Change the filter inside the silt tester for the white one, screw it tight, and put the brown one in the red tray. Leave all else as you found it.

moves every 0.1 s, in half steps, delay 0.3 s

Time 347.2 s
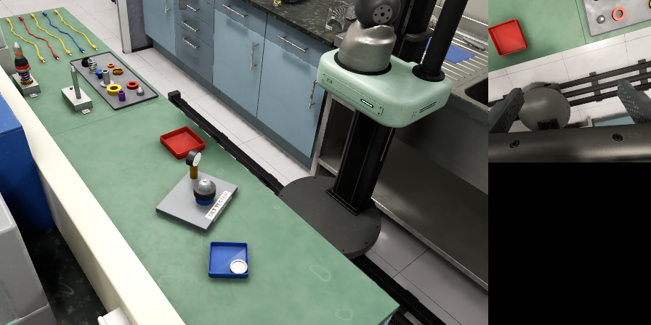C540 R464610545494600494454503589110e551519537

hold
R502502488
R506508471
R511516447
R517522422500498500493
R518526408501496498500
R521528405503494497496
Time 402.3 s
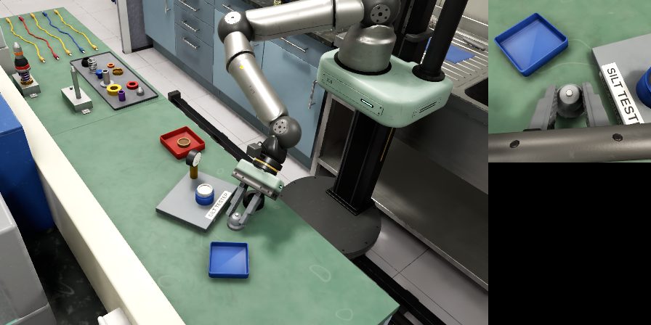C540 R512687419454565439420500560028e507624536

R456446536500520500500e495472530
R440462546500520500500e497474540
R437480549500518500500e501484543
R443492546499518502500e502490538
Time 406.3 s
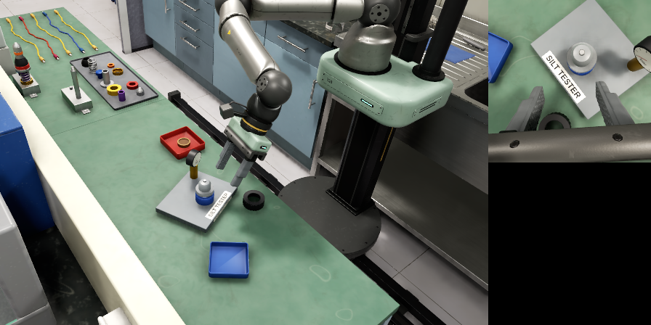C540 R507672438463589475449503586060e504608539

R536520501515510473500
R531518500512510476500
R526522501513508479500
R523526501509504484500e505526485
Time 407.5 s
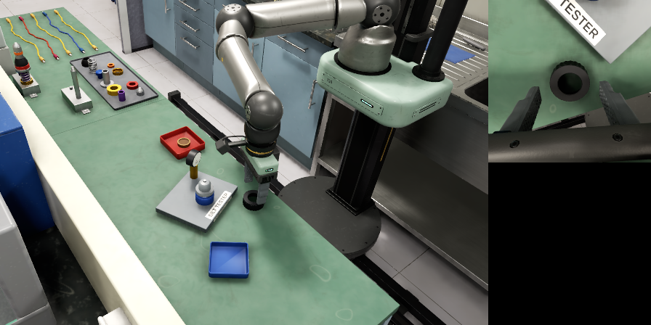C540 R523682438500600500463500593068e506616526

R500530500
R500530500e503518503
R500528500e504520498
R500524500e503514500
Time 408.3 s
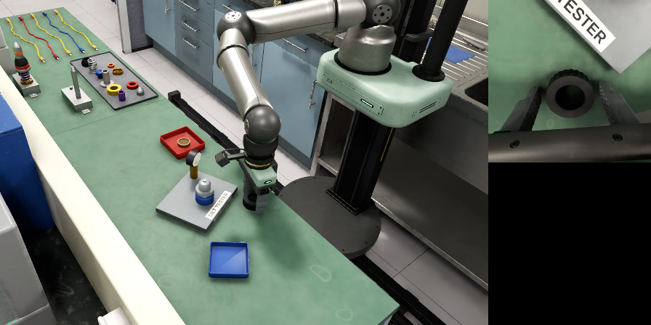C540 R523692438500600500462500593068e507620526

R500500500500500500460
R500500500500500500460
R500500500500500500490
R500500500500500500490
R500500500500500500490
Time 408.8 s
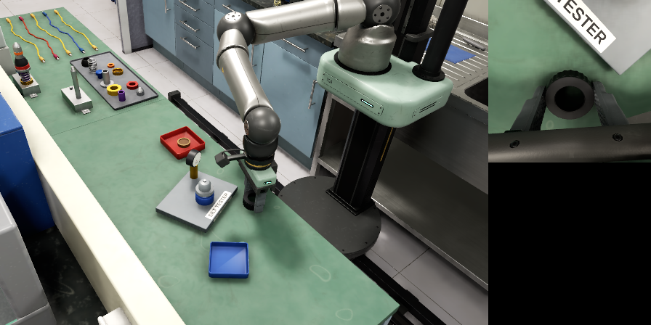C540 R523692438500600500462500593053e507621526

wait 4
R500476500
R497450500500502500500e495476503
R482428500e493464505
R463418497500502500500e493456505
R437428494e495458503
R417448492500502500500e497470497
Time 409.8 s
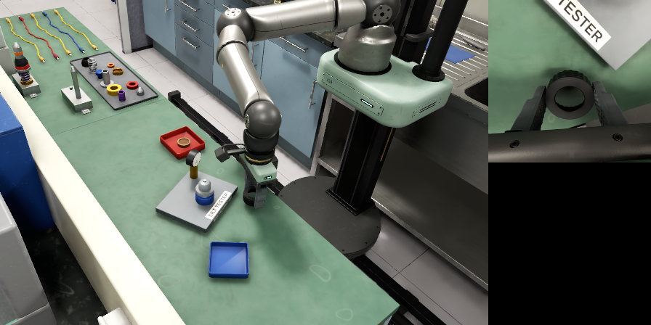C540 R523686438500600500463500593052e506618526

R404468492500504500500e498482499
R407484492e501492490
R430502493e501496490
R457514495e501500493
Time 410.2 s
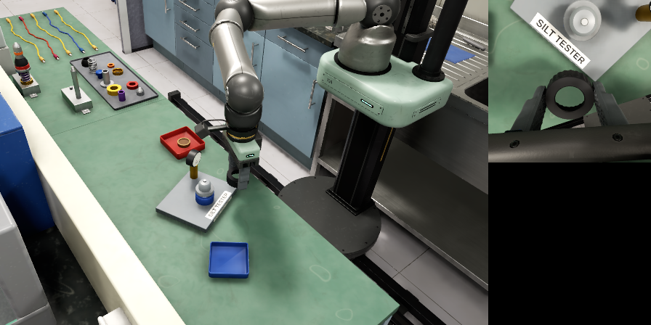C540 R510671437500600500464500593052e505609527

R480512499e501508498
Re500500500
R500500500500502500500
R500500500
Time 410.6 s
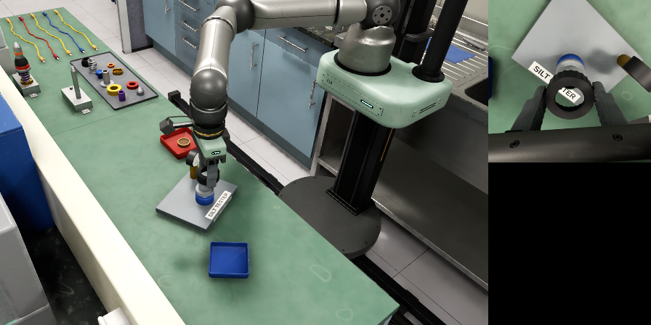C540 R494671435500600500466500594052e505608525

R500502500
R500520500
R500534500
R500536500e503522500
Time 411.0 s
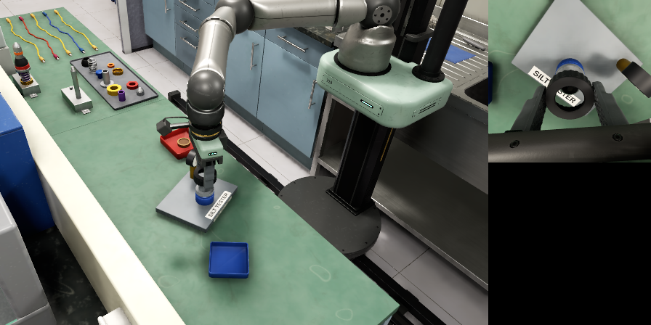C540 R493671435500600500466500594052e505608525

R500528500e503522500
R500522500
R500518500
R500516500
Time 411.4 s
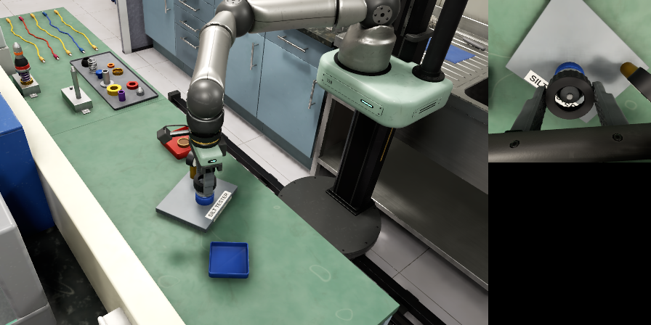C540 R493677435500600500466500594052e505611525

R500514500
R500508500
hold
hold
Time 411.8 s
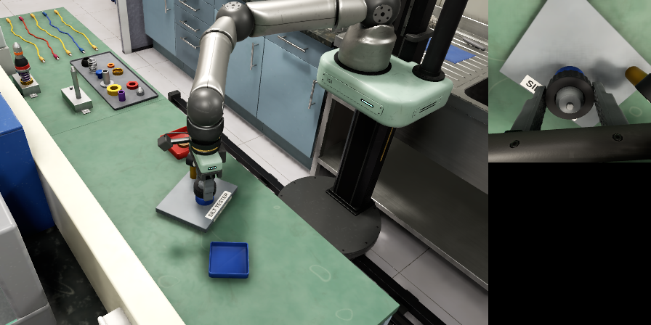C540 R493681435500600500466500594052e506614525

Re498488499
R501506498e497456497
Re496432489
Re499420486
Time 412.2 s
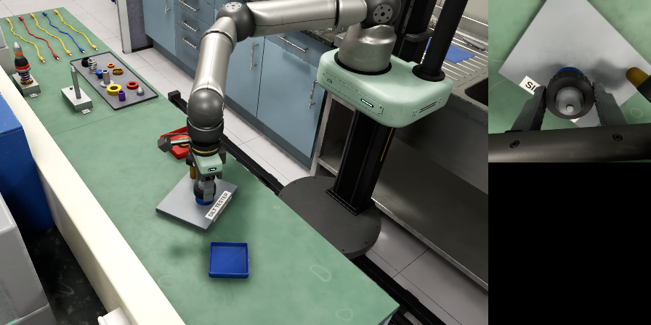C540 R493682435500600500466500594052e506614524

hold
Re509398471
hold
hold
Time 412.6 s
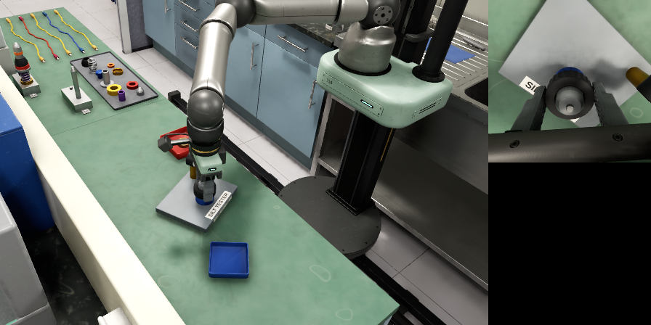C540 R493682435500600500466500594052e505604523

hold
Re512384461
Re546286403
Re563330399
Re551410428
Re534452450
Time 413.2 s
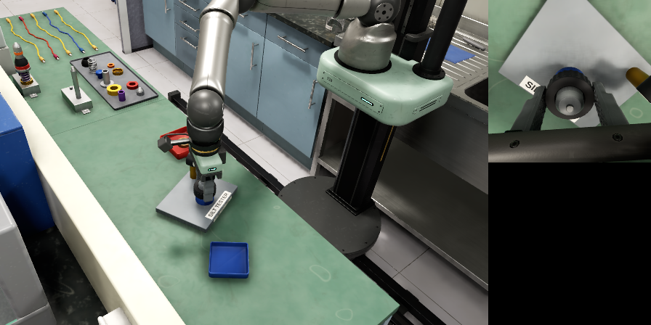C540 R493682435500600500466500594052e506593519

R501506498499514502500e528466461
R501504498499554502500
R501502498500588500500
R501502498500602500500
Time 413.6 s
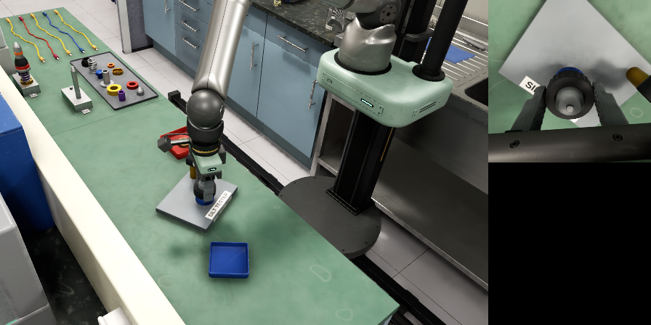C540 R493682436500600500468500595052e517568503

R501502498500608500500
R501502498500608500500
R501502498500608500500
R501502498499608502500
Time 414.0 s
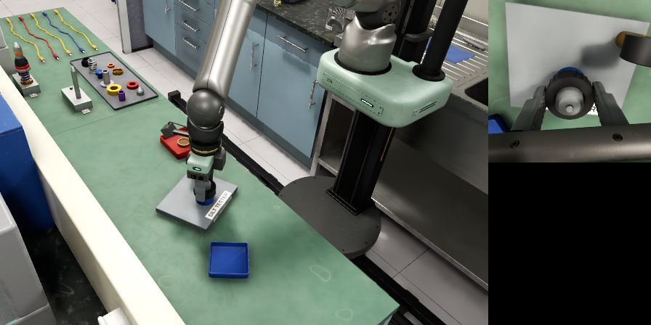C540 R493682436500600500533500594052e522563497

R501502498500608500500
R500502497500608500500
R500502497499608502500
R500502497500608500500
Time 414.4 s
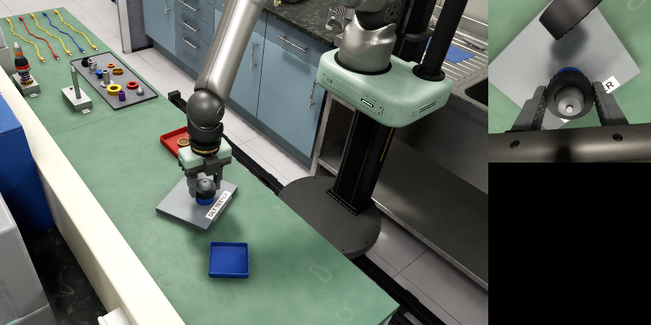C540 R493682436500600500592500539052e527559490

R500502497500608500500
R500502497499608502500
R498502496499608502500
R498502496500608500500
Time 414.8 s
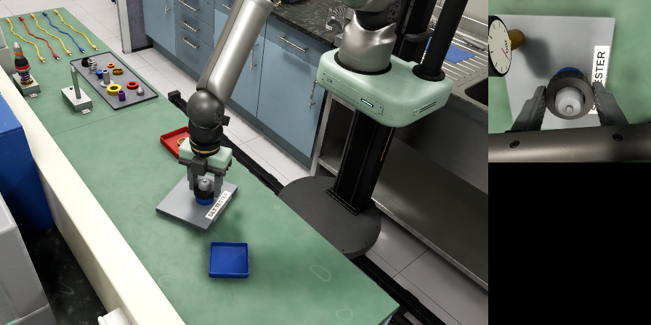C540 R493682436500600500591500458052e533557484

R497502497499608502500
R497502497499608502500
R498502499500608500500
R498502499500608500500
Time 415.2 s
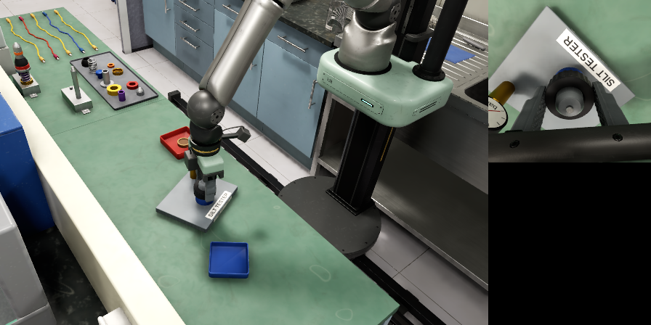C540 R494682436500600500529500404052e539557477

R498502499500608500500
R498502499500608500500
R498502499500608500500
R498502499500608500500
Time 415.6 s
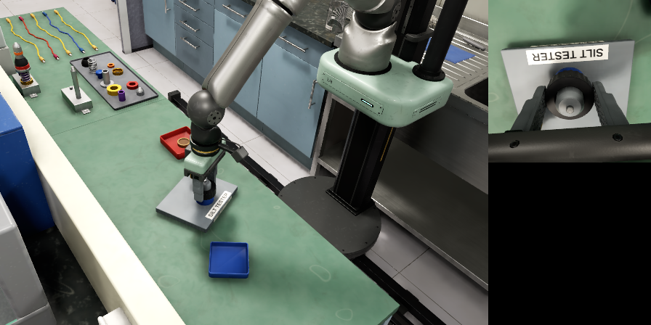C540 R494682436500600500449500414052e545558471

R500502500500608500500
R500500500500608500500
R500500500500606500500
R500498500500602500500
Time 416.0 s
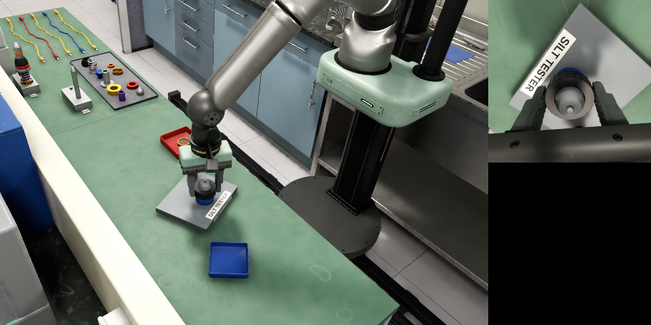C540 R493682435500600500402500480052e552560464

R500498500500582500500
R500498500500542500500
R500498500500512500500
hold
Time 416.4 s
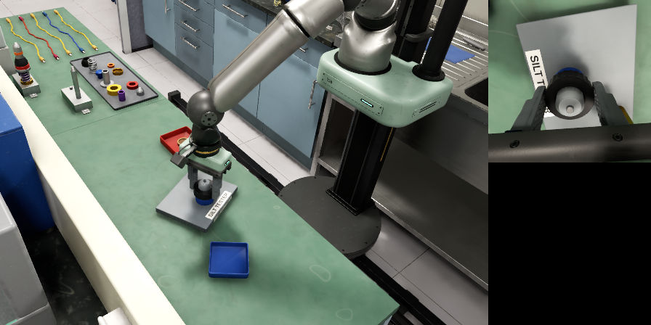C540 R493682435500600500417500555052e558564459

hold
R501498498500500500514
hold
hold
hold
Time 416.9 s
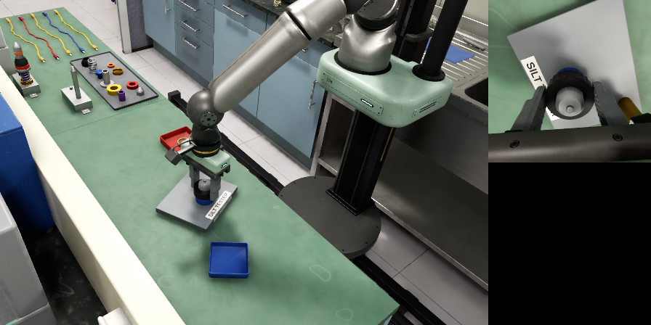C540 R493682436500600500424500565052e559565458

R500500503500484500500
R500502503500446500500
R499502502500414500500
R500502500500398500500
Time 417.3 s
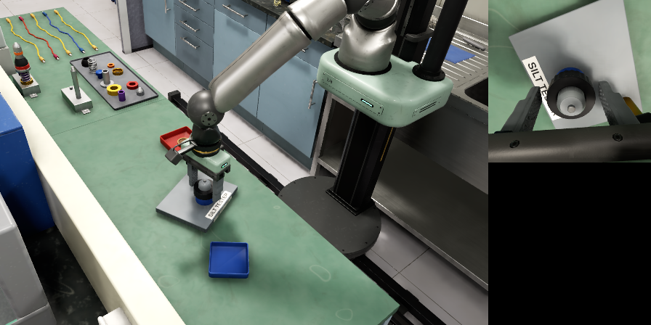C540 R493682435500600500424500565066e559565458

R500500500500394500500
R500498500500392500500
R500500500500392500500
R500500500500392500500
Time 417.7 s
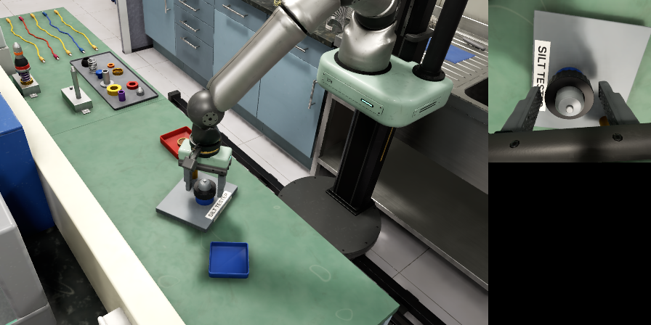C540 R493682436500600500401500512066e555562461

R500500500500392500500
R500500500500394500500
R500500500500394500500
R500500500500392500500
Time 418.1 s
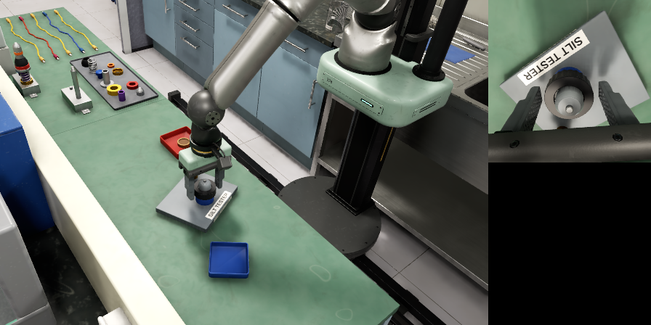C540 R493682435500600500425500434066e549559467

R500500500500392500500
R500500500500394500500
R500500500502394501500
R500500500502392501500
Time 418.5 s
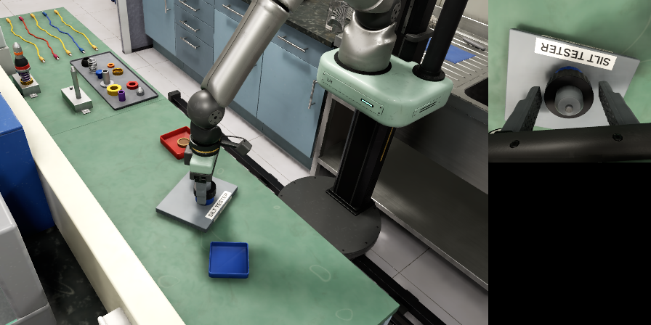C540 R493682435500600500498500400066e542557474

R500500500500392500500
R500500500500394500500
R502500501500394500500
R502502501501392498500
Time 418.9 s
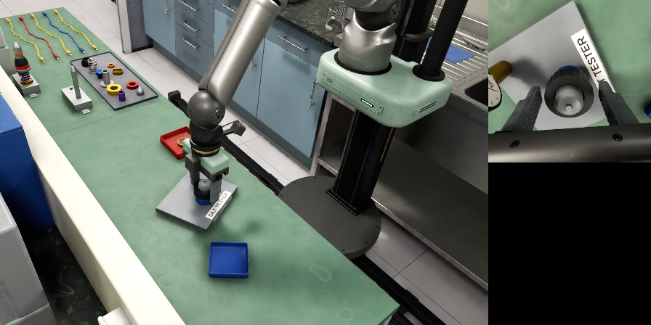C540 R493682435499600500573500432066e536557480

R499502502500394500500
R498500499500394500500
R500500500500392500500
R500500500500392500500
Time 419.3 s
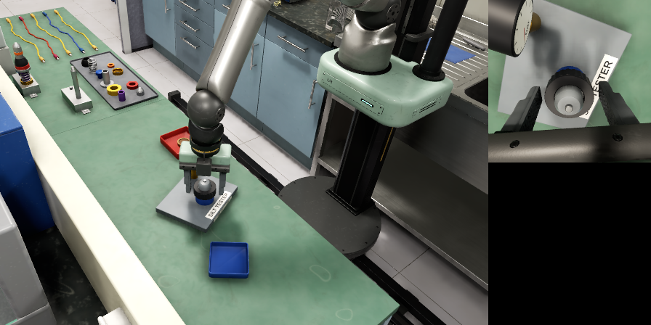C540 R493682436500600500600500508066e530558487

R500500500500394500500
R500500500500394500500
R500500500500394500500
R500500500499398502500
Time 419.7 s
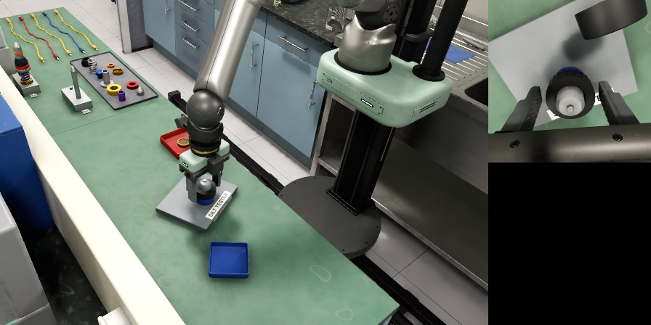C540 R493682435500600500561500579066e524561493

R500502500499418502500
R500500500500458500500
hold
R500500500500500500500
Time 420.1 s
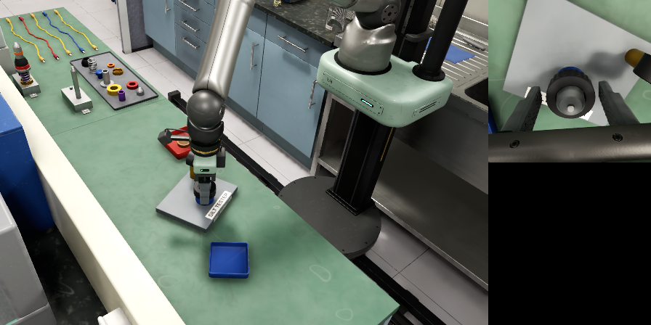C540 R493682435500600500484500599066e520564499

R500500500500500500460
R500500500500500500460
R500500500500500500460
R500500500500500500490
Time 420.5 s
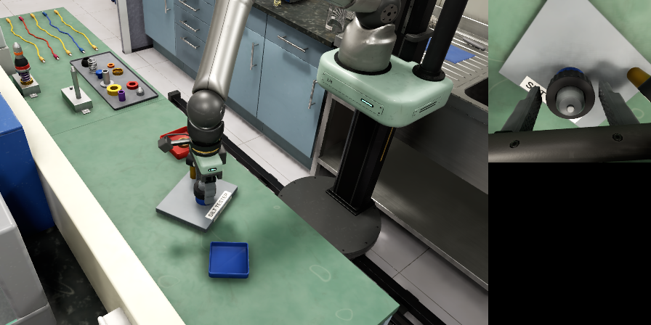C540 R493682435500600500466500594066e519565500

R500500500500500500490
R500500500500500500490
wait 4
R500500500500542500500
R501500498500586500500
R501500498500602500500
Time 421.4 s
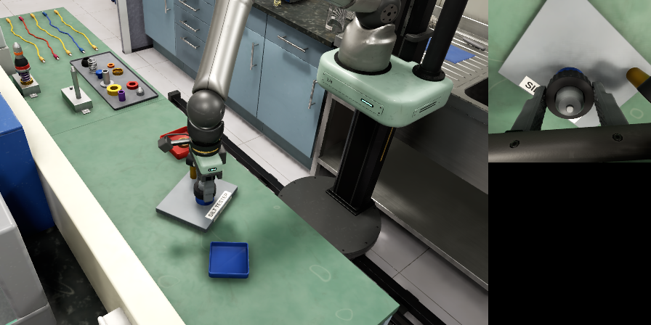C540 R493682436500600500466500594052e519565500

R501500498498604499500
R501500498500606500500
R501500498500608500500
R501500498498608499500
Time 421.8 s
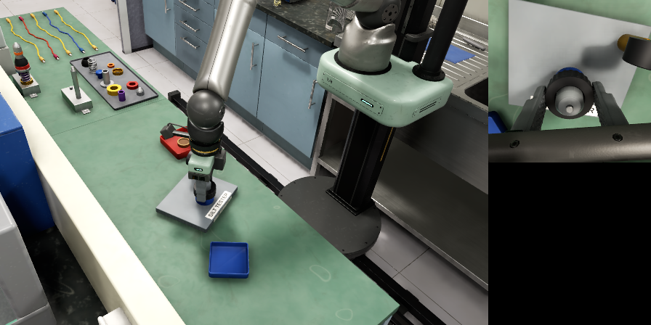C540 R493682436500600500528500596052e522563496

R501500498500608500500
R500500497500608500500
R500500497497608500500
R500500497499606502500
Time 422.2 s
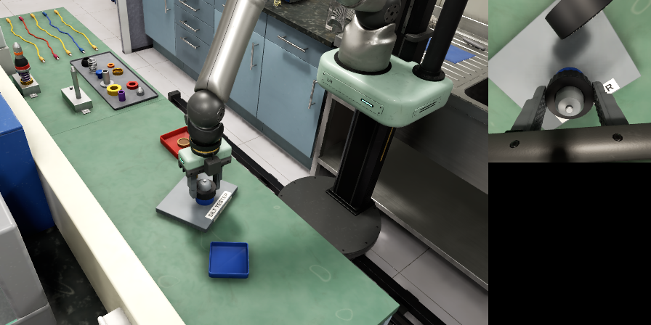C540 R493682436500600500590500544052e527559490

R500500497499606502500
R500500497499608502500
R500500497499608502500
R498500499499608502500
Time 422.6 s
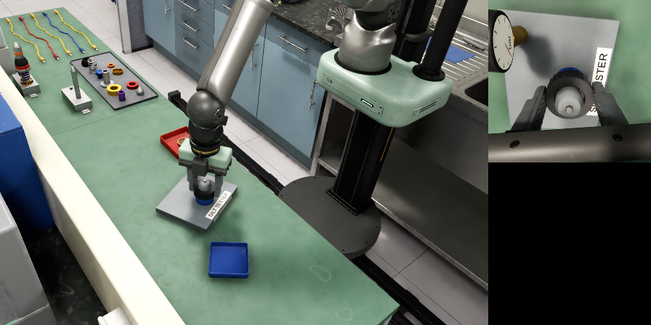C540 R493682436500600500593500463052e533557483

R498500499499608502500
R498500499499608502500
R498500499500608500500
R498500499500608500500
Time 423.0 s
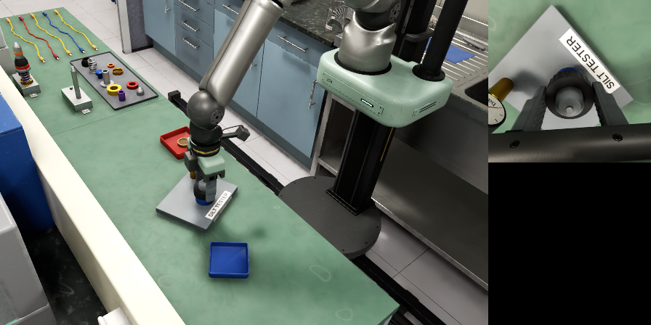C540 R494682436500600500535500406052e539557477

R498500499500606500500
R498500499500608500500
R498500499500608500500
R498500499500606500500
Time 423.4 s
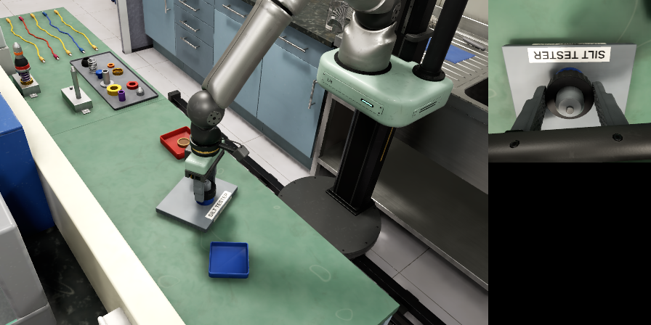C540 R493682436500600500454500411052e545558471

R500500500500608500500
R500500500500608500500
R500500500500606500500
R500500500500602500500
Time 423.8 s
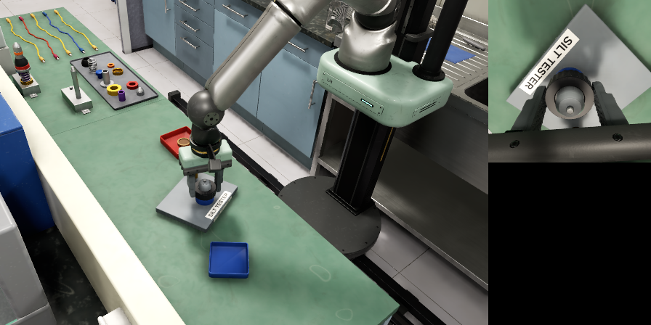C540 R493682435500600500403500474052e551560464

R500500500500592500514
R500500500500556500500
R500500500500520500500
hold
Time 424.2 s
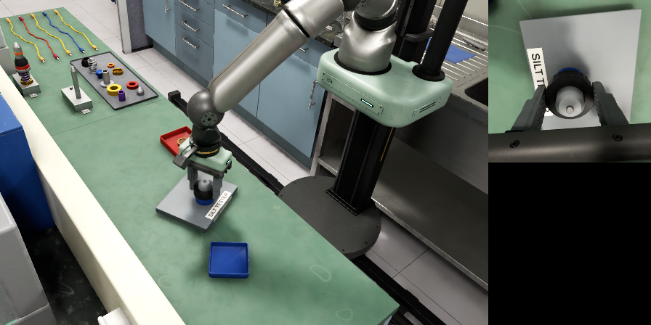C540 R493682435500600500414500551058e557564459

R502500501500492500500
R502502501500456500500
R499500502500420500500
R499500502500402500500
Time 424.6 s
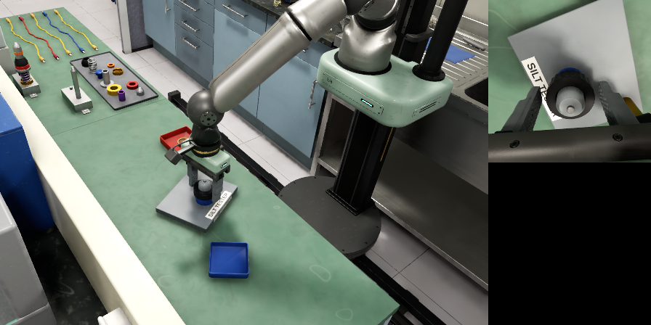C540 R493682435500600500424500564066e559565457

R500500500500394500500
R500500500500392500500
R500500500500392500500
R500500500500392500500
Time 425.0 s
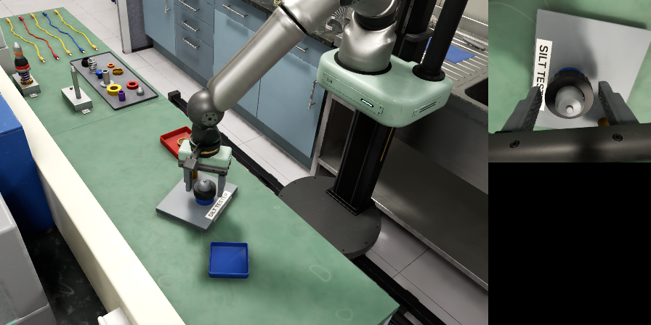C540 R493682436500600500400500508066e555563461

R500498500500392500500
R500500500500394500500
R500502500500394500500
R500500500500392500500
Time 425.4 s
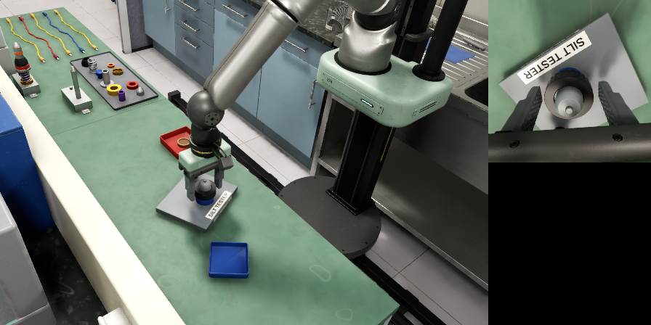C540 R493682435500600500427500431066e549559467

R500498500500392500500
R500500500500392500500
R500500500500394500500
R500500500500394500500
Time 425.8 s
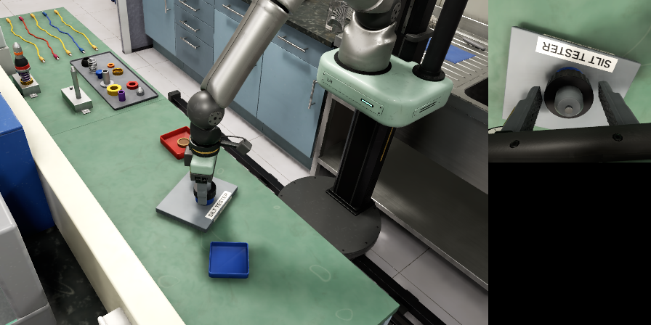C540 R493682435500600500502500400066e543558473

R500500500500394500500
R500500500500394500500
R500500500500392500500
R502500501500392500500
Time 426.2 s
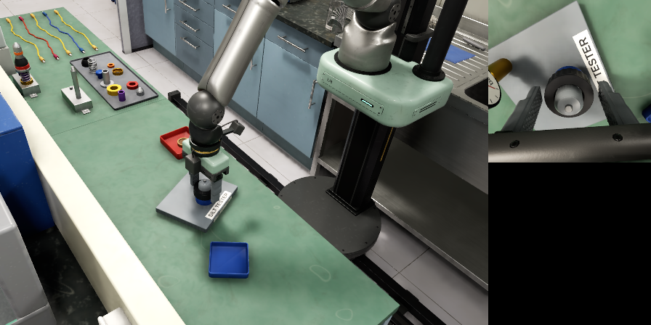C540 R493682435500600500575500434066e537557479

R500500500500394500500
R500500500500394500500
R500502500500392500500
R502502501500392500500
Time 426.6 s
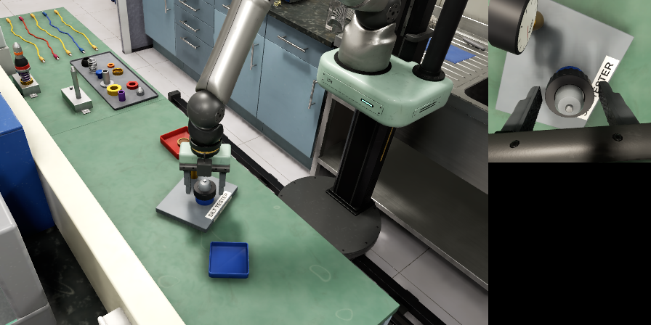C540 R493682435500600500599500512066e531558486

R500500500500394500500
R500500500500392500500
R500500500500392500500
R500500500500398500500
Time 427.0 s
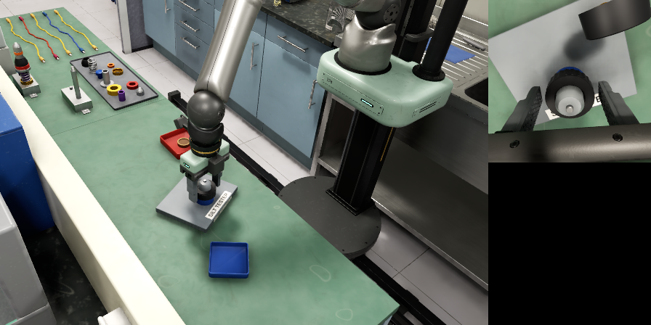C540 R493682435500600500558500581066e525561492

R500500500500410500500
R500500500500444500500
R500500500
hold
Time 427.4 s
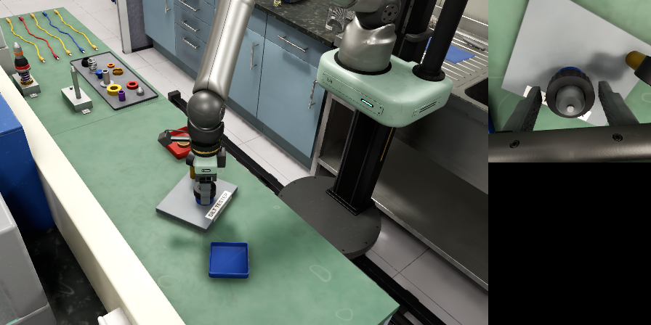C540 R493682435500600500482500598066e520564498

R500500500500500500460
R500500500500500500460
R500500500500502500460
hold
hold
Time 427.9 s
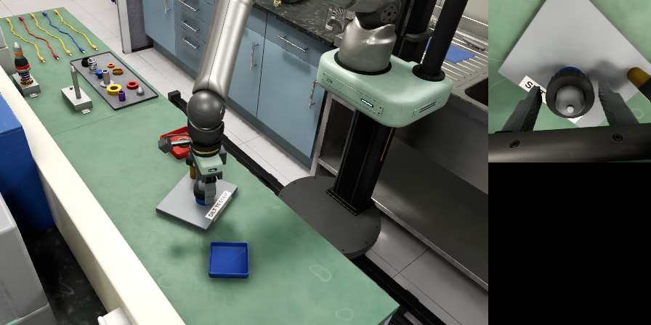C540 R493682435500600500466500594066e519565500

R500500500500500500460
R500500500500500500490
R500500500500500500490
R500500500500500500490
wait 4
R500500500500538500500
R500500500500576500500
R500500500500596500500
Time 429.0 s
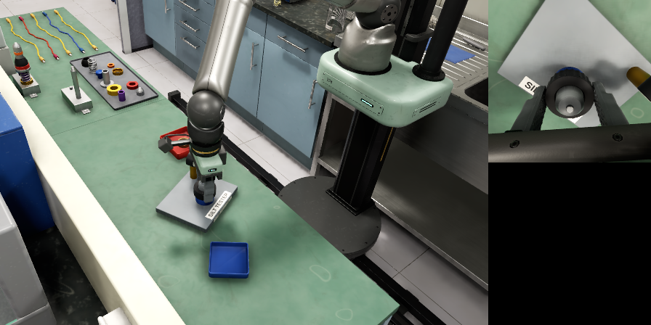C540 R493682436500600500467500594052e519565500

R500500500500604500500
R500500500499606502500
R500500500499608502500
R498500499499608502500
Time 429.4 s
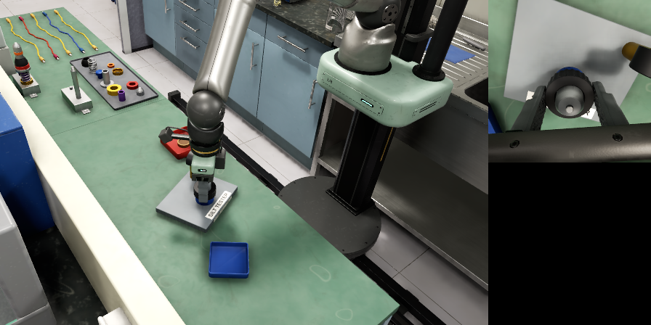C540 R493682436500600500514500599052e522563496

R498500499499608502500
R498500499499608502500
R498500499499606502500
R498500499500606500500
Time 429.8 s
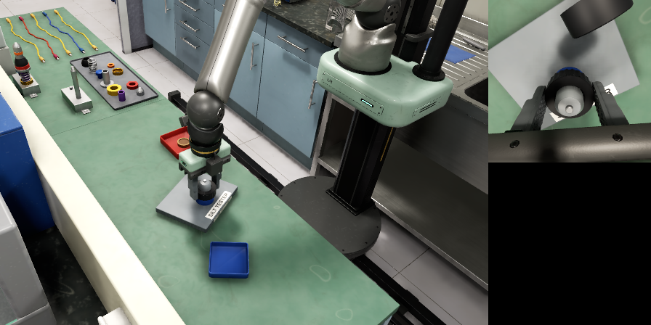C540 R493682436500600500583500556052e527560490

R498502499500608500500
R498502499500608500500
R498504499500608500500
R498504499500608500500
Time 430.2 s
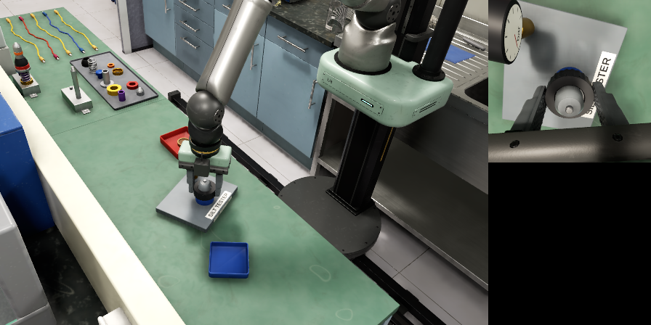C540 R493682436500600500597500477052e533558483

R498506499500606500500
R498508499500606500500
R498508499500608500500
R498510499500608500500
